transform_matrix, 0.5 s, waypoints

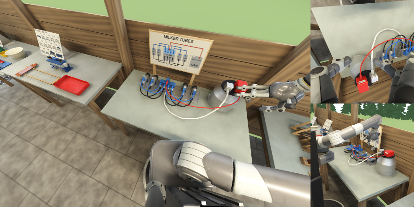R 353 -397 373, 12 21 -97, 50 83 24, 60, tips 0 -43 167, 30 125 157, 0 41 169, -30 124 157. Base. Head 2 56. Camera 12 157 863, 56 2 -83, 3 -100 0
matrix: -0.858 0.500 0.118 0.353 0.513 0.831 0.212 -0.397 0.008 0.242 -0.970 0.373; gripper: 0.060; thumb: 0.000 -0.043 0.167; index: 0.030 0.125 0.157; middle: 0.000 0.041 0.169; ring: -0.030 0.124 0.157
base: 0.000 0.000 0.000
head: 0.035 0.978

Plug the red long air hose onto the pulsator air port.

matrix: -0.833 0.544 0.099 0.324 0.553 0.818 0.161 -0.379 0.007 0.189 -0.982 0.387; index: 0.030 0.125 0.156
head: 0.035 0.976
